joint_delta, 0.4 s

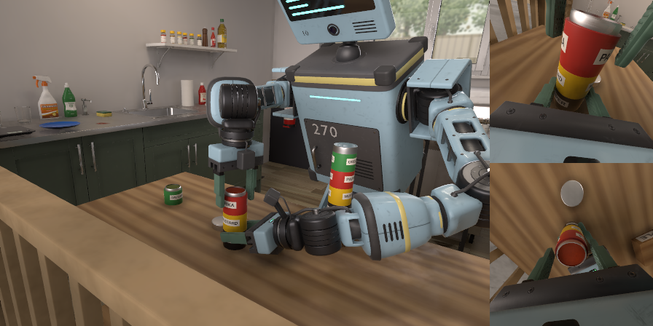R joints 110 -4 -78 54 -102 98 154, 577 40 967, 1 -1 -100, -99 12 -1, 68. L joints 85 37 -83 83 -33 28 -86, 576 36 882, 23 -93 -29, -97 -24 1, 53. Torso joints 427. Base. Camera 1002 526 1236, -65 -70 -28, -74 68 2

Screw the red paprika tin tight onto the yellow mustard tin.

R504502502502503504486506 L500499494497497500502488
